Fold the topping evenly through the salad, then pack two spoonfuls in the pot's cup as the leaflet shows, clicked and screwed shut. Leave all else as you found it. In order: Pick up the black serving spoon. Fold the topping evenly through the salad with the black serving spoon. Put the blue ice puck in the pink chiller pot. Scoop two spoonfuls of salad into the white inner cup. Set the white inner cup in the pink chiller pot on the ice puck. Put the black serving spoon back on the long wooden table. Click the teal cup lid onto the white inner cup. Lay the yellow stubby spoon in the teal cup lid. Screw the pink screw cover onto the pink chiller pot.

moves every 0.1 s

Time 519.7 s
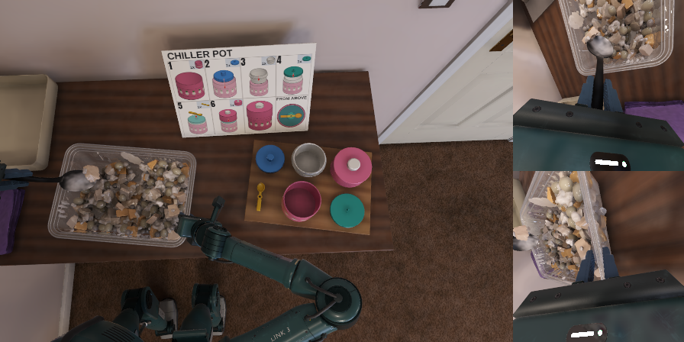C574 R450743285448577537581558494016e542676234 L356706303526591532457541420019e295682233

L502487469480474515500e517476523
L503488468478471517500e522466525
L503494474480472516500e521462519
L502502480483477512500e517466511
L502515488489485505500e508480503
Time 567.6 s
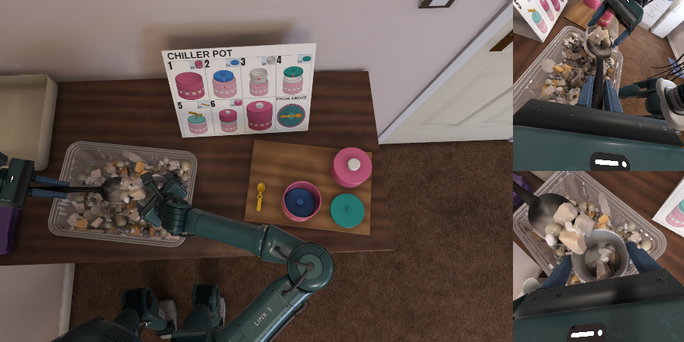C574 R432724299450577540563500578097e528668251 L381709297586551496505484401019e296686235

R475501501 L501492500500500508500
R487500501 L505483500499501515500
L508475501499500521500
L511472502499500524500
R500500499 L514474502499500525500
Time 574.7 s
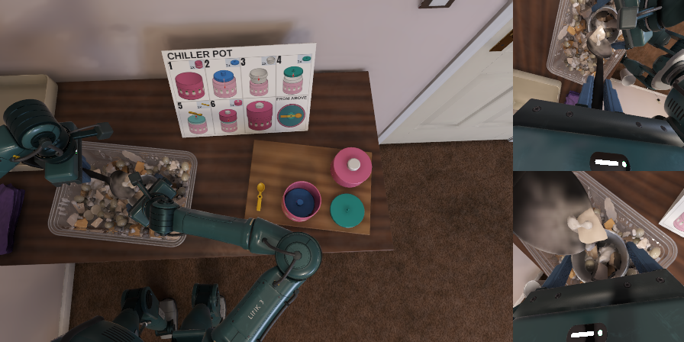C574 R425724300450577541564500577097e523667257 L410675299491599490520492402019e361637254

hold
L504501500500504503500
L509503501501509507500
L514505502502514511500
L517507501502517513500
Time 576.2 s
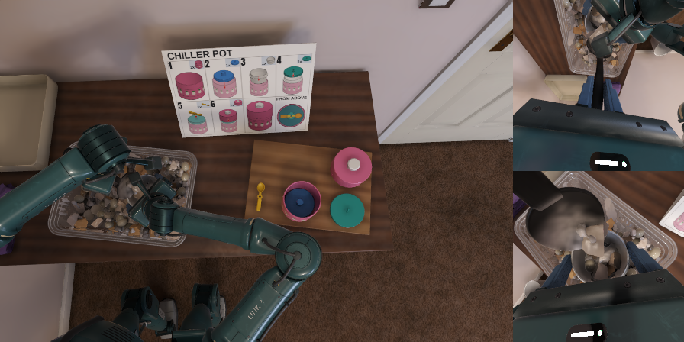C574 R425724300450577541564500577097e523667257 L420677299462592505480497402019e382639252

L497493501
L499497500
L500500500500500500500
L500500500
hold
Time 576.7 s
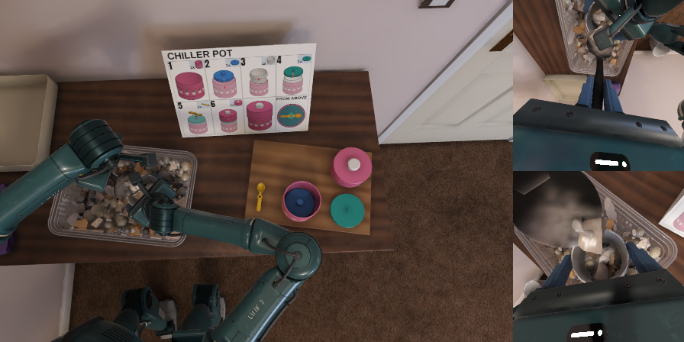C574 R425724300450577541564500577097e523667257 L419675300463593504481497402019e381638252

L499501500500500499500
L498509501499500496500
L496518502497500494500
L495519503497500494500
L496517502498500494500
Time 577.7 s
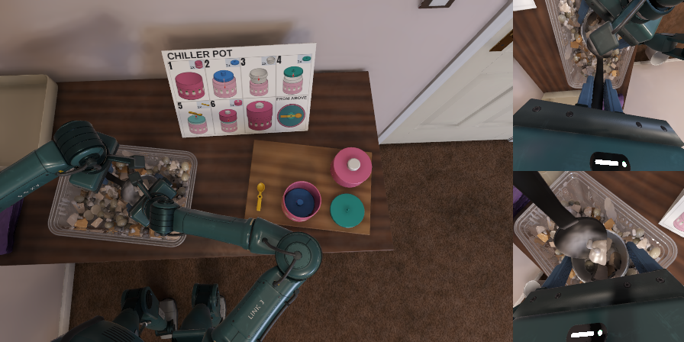C574 R425724300450577541564500577097e523667257 L416686301478598500474494404019e367641257

L494496491501486501500
L493488492500485501500e497490495
L491481496498488499500
L492478499498491498500
L493480501499494498500
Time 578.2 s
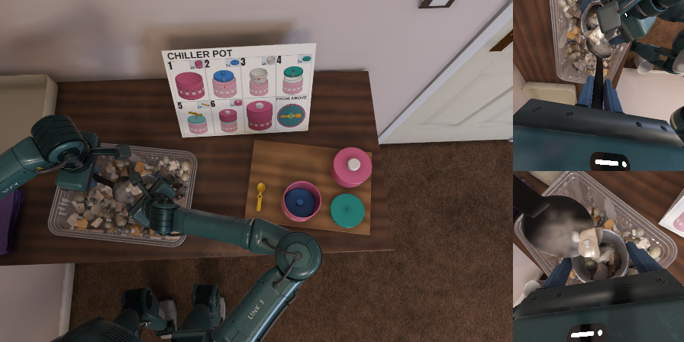C574 R425724299450577541564500577098e523667257 L412680298481598495493494400019e364637255

L497488501500497499500
L499496500
hold
hold
hold
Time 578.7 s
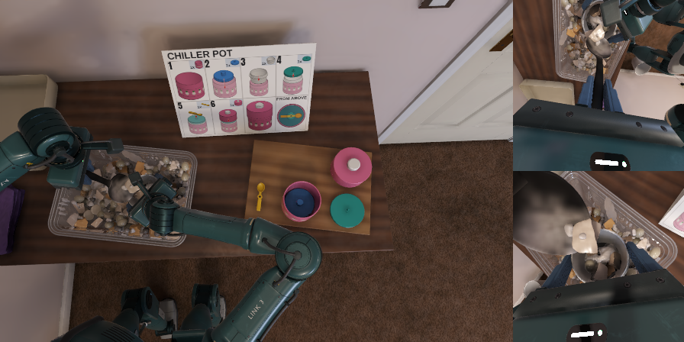C574 R425724300450577541564500577098e523667257 L410676298483598494497493400019e363636254

L503489504e514494494
L506484507500500501500e524494493
L506511505501500502500
L503537503
L499508502500500500500
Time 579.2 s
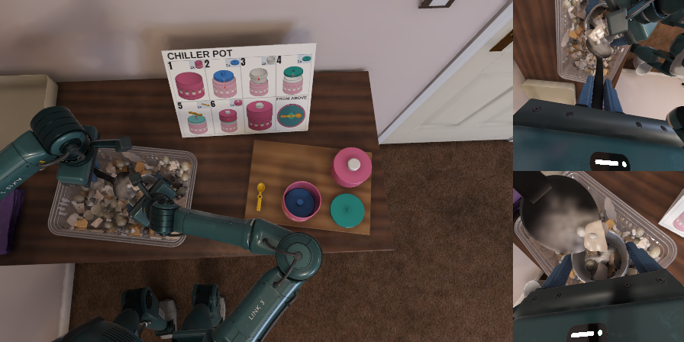C574 R425724299450577541564500577097e523667257 L413680300481598495497494400019e367637254

L499469501
L501491499
L501532499
L498516501
L497477501
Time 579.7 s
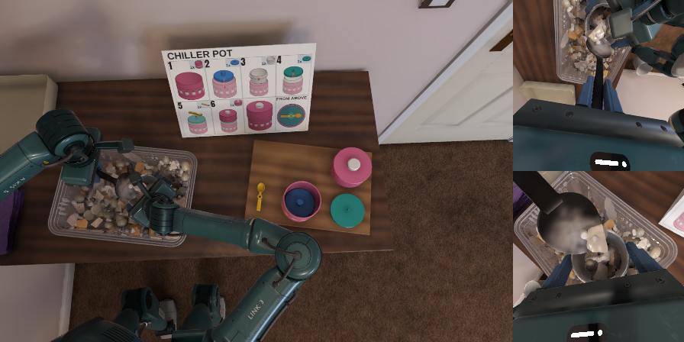C574 R425725300450577541564500577097e523667257 L412680301481598494497493400019e367638255

L500472498
hold
L500500501
hold
hold
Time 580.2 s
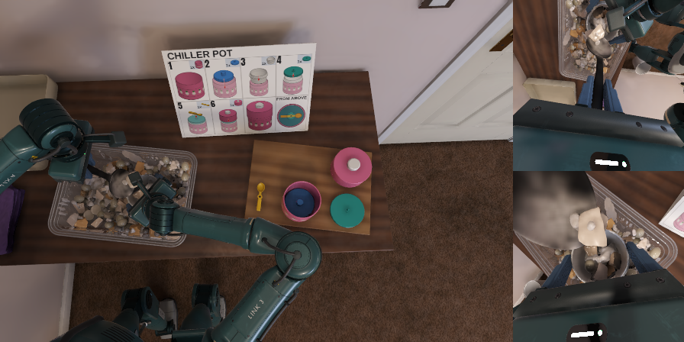C574 R425724300450577541564500577097e523667257 L412673301482598494497494400019e369636253

hold
R510498499 L486501503500500498500
R521496499500499500500 L472502506499500497500e470497499
R527495499 L465508508499501496500e465499501
R528495498500498500500 L469517510499502496500e467505503
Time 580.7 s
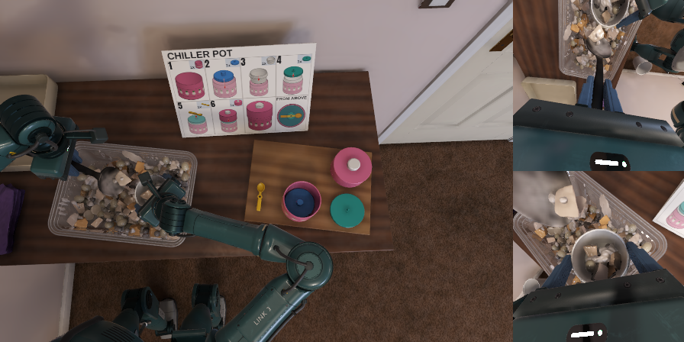C574 R432723299450577541563500578098e529668251 L402675303485599494496493400019e359635254

R529495498 L484531512500504498500e481512507
R529494499500499500500 L501543514500505501500e499517510
R526495499500498500500 L510547513500506502500
R521496499 L511546512501506501500
R511498500 L509541508501504500500
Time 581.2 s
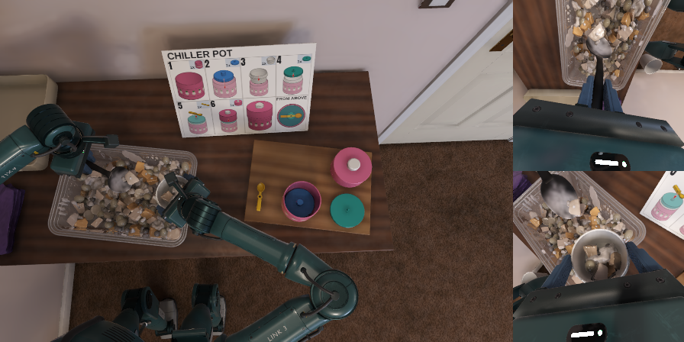C574 R446721298449577539561500580098e539670238 L401695309485599495488493401019e357645259

R503499500 L507535503500502500500
L506532500500501501500
L506531498
L505526493
L503519488
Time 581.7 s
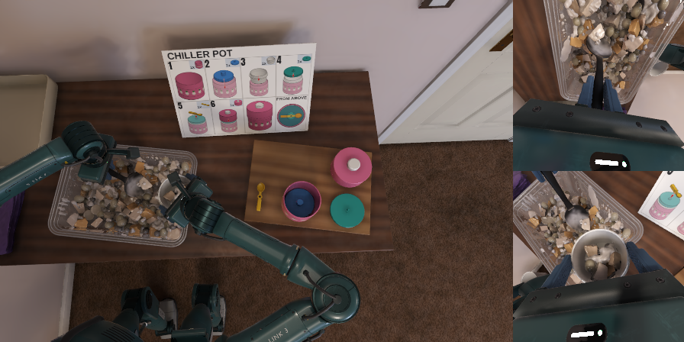C574 R448720298449577539561500580098e539670238 L404714310484599496485493401019e357652262

L500510482
L498506476
L498504474
L498503473e491491495
L497499475498498501500
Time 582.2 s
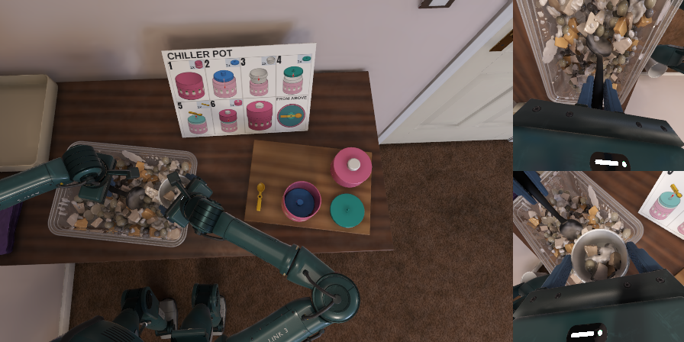C574 R448721298449577539561500580097e539670238 L404717299484599498485495401019e351648260

L494496477498496501500
L490491484497493502500
L487486492496490503500
L486477498496489501500
L485469502497491498500
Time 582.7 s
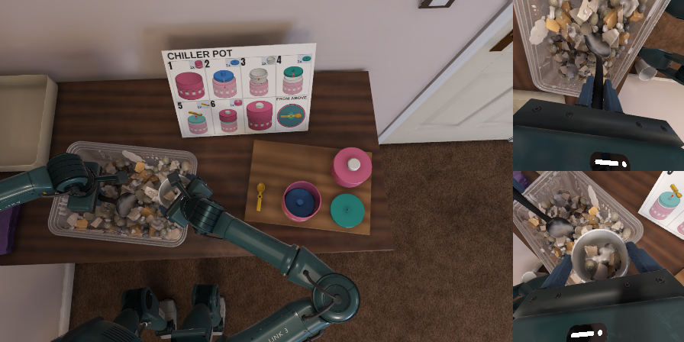C574 R448721298449577539561500580097e539670238 L399711292484599494500494400019e345643257

L486464506499492495500
L487465506500492495500
L490471505500493496500
L493479503500495497500
L496489502
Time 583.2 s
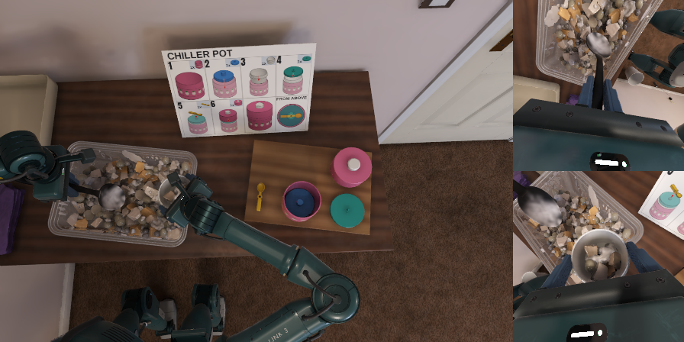C574 R448720298449577539561500580097e539670238 L393694295493599491513492401018e339639253

L498496501500499500500
hold
hold
R508492499 L489500501e493498496
R516486498500502500500 L478499502e485498493
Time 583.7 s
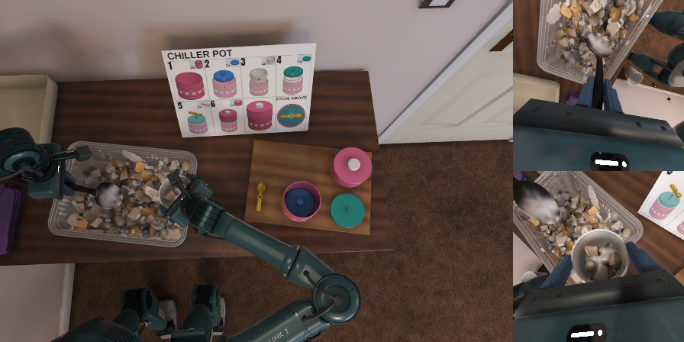C574 R449719298449577539561500579097e540670237 L391693296493599491514492401018e337638252

R518489495499511499500 L471497502e480500492
R516496493498522498500 L469497502501499500500
R513502492498531498500 L479500504504493500500
R510506490499535498500e493501512 L492502505508487500500
R509507490500536499500e490505520 L508505506513480500500
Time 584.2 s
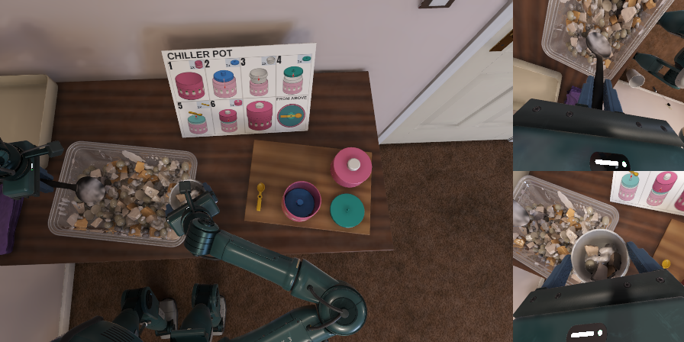C574 R457718294472579555589499547098e541670234 L379693297494600497524498403018e328638247

R509506490502535501500e487502523 L524508507519472499500
R508504491503529501500 L535513508523467497500
R506503493502521501500 L537518508525465494500
R503503496501513501500 L535521508525466490500e526483496
R501501498500506500500 L529523507523469487500e529481494
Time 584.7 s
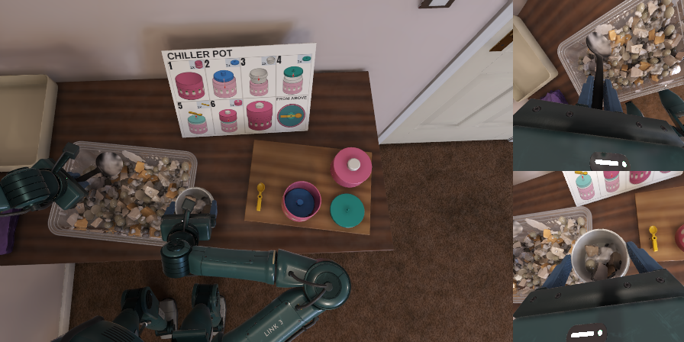C574 R460720290499576564600500501098e535670244 L396701302494594534575527439018e338630245

L524524507522472485500e532484495
L521524506521475485500e535489497
L520524505520476485500e533500506
L519522505519476485500e527513516
L518520505518478486500e528517518
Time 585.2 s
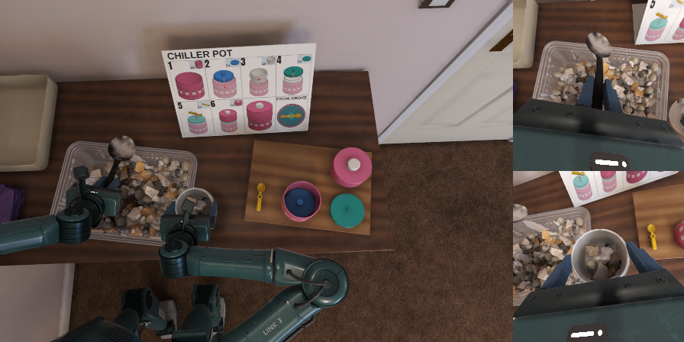C574 R461720290500577564600500500097e534670245 L408714304494577564598515491019e355628247

L515517504516482488500
R500500500 L511512503511486491500
L507508501507491494500
L503504500504496497500
hold
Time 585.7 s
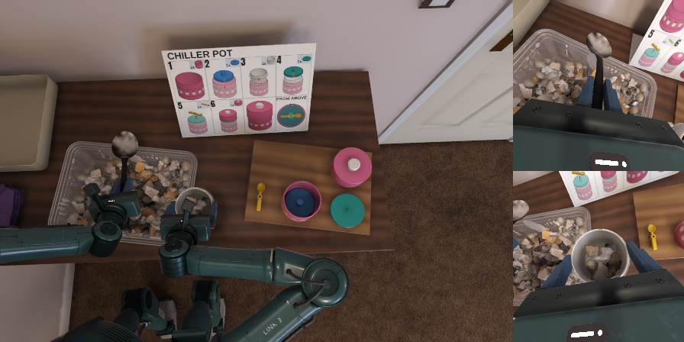C574 R460720290500577564600500500097e534670245 L413720306489566575599500515019e366633252

L500500500
hold
hold
B500496499
B500491496
B500486494
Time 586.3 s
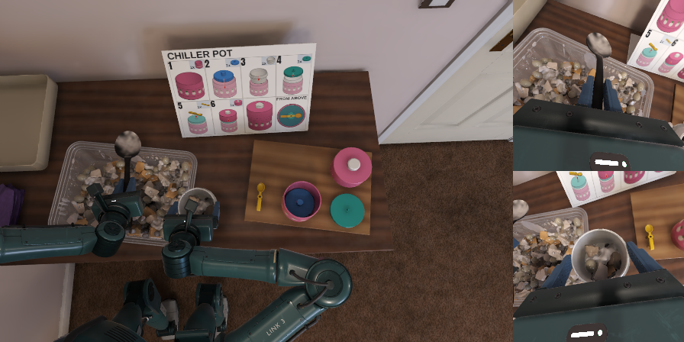C574 R464720290501577564600500499097e536670245 L416721306490566575599500514018e368634252

B500481492
B501476490
B501471488
B500468487
B500466486
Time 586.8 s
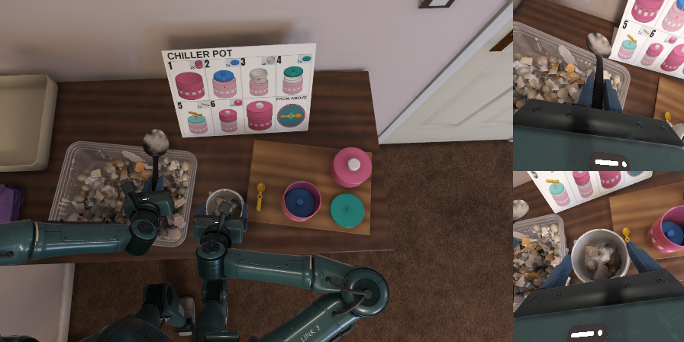C574 R483720289503577564600500495097e553670241 L437721307493566575600500510018e384634255

B501465485
B501465485
B500465485
B500467486
B500469487
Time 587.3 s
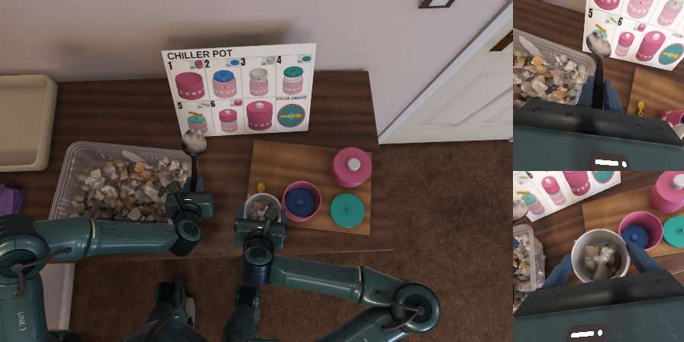C574 R508720286507577564599500489097e575670234 L463720307497565575600500504018e408634258

B500472488
B501476490
B501480492
B500485494
B500491496
